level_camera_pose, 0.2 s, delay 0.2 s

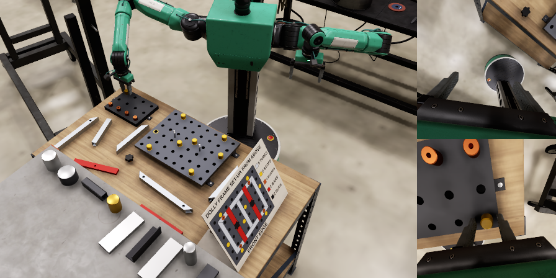R -478 1373 1628, 0 100 -1, -80 1 60, 42. L 389 1080 1345, 0 100 0, -98 0 22, 110. Base. Camera 1411, -2 74 68, 100 3 0
R381843657500600499420501560042 L597770586500600500402500522110 B500500500

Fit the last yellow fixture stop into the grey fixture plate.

R381843657500600500420501560000
